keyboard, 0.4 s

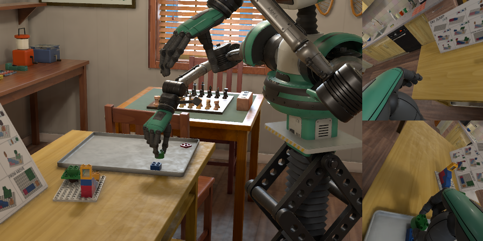R -59 562 1672, -1 100 1, -52 0 -86, 14, tips 15 26 124, 16 66 125, 6 44 66, -10 40 58, -21 40 53. L 24 196 1166, 0 100 0, 96 0 28, 96, tips 15 12 123, 21 -106 124, 4 -106 125, -13 -107 122, -28 -104 102. Base. Camera 637, 0 26 97, 100 -2 0

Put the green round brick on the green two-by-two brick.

R> a84 r7 s33 e5 x14 middle 0 1 -2 ring -1 1 -1 little 0 0 -1
